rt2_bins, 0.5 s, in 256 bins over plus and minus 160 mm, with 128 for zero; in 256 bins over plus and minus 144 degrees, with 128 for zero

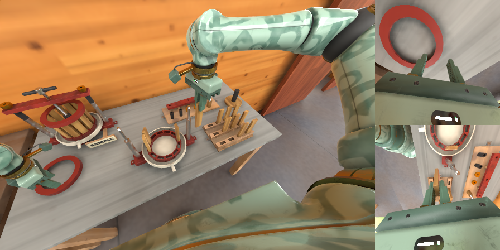R 428 -172 1087, 0 0 -100, 95 31 0, 11. L 436 441 862, -1 1 -100, -81 -58 0, 50. Base. Camera 130 -24 1390, 59 -20 -78, -32 -95 0

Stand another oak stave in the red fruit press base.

0 168 209 136 128 128 136 254 128 128 128 128 128 128 139 128 128 128
